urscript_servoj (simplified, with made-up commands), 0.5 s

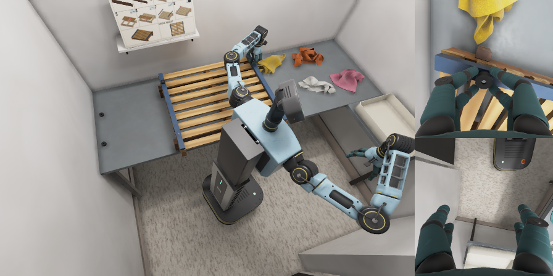R joints 145 80 -117 117 -69 110 128, 362 -349 316, 0 0 -100, 0 100 0, 112, tips 19 -66 131, 19 66 131, -19 66 131, -19 -66 131. L joints 81 69 -73 56 83 -95 79, 483 581 157, 0 0 -100, 6 -100 0, 18, tips 19 17 131, 19 -17 131, -19 -17 131, -19 17 131. Torso joints 680. Base. Camera -455 -266 1245, 26 39 -88, 85 -53 2
right: servoj([2.5377, 1.3998, -2.0422, 2.0345, -1.2090, 1.9264, 2.2337])
right: rq_move(0)
right: set_thumb([0.019, -0.066, 0.131])
right: set_index([0.019, 0.066, 0.131])
right: set_middle([-0.019, 0.066, 0.131])
right: set_ring([-0.019, -0.066, 0.131])
left: servoj([1.4108, 1.1983, -1.2793, 0.9690, 1.4432, -1.6571, 1.3841])
left: rq_move(214)
left: set_thumb([0.019, 0.017, 0.131])
left: set_index([0.019, -0.017, 0.131])
left: set_middle([-0.019, -0.017, 0.131])
left: set_ring([-0.019, 0.017, 0.131])
set_torso([0.680])
set_base([0.000, 0.000, 0.0000])

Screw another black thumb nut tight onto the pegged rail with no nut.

left: servoj([1.3801, 1.1947, -1.2269, 0.9672, 1.4231, -1.6678, 2.6289])
left: rq_move(237)
left: set_thumb([0.019, 0.012, 0.131])
left: set_index([0.019, -0.012, 0.131])
left: set_middle([-0.019, -0.012, 0.131])
left: set_ring([-0.019, 0.012, 0.131])
set_base([0.000, 0.000, -0.0004])
